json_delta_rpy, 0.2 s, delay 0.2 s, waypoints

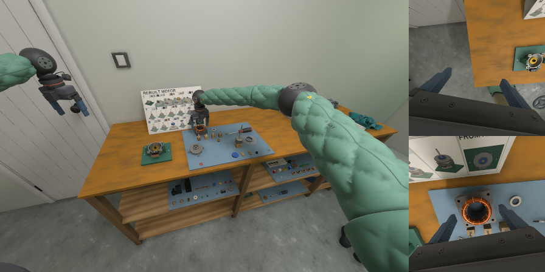R 926 99 919, 0 0 -100, 44 -90 0, 96. L 656 652 1149, 0 0 -100, 0 -100 0, 110. Camera 150 14 1461, 78 5 -63, 7 -100 0

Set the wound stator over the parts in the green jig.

{"right": {"position": {"x": -2.0, "y": 0.0, "z": -22.0}, "rotation": {"roll": 0.0, "pitch": 0.0, "yaw": -0.2}}, "left": {"position": {"x": 0.4, "y": 0.6, "z": -0.7}, "rotation": {"roll": 0.1, "pitch": -0.1, "yaw": 0.0}}}
